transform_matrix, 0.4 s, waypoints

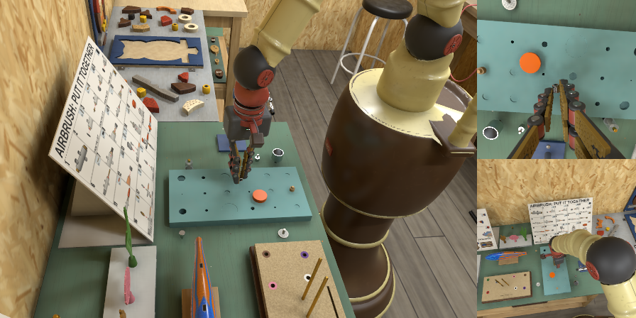R 511 219 69, 0 0 -100, 99 16 0, 10. Base. Camera 634 854 713, -13 -72 -68, -99 9 10
matrix: -0.159 0.987 0.002 0.511 0.987 0.159 0.003 0.219 0.002 0.002 -1.000 0.069; gripper: 0.010
base: 0.000 0.000 0.000

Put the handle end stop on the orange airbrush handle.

matrix: -0.131 0.991 -0.002 0.486 0.991 0.131 0.006 0.128 0.006 -0.001 -1.000 0.185; gripper: 0.007
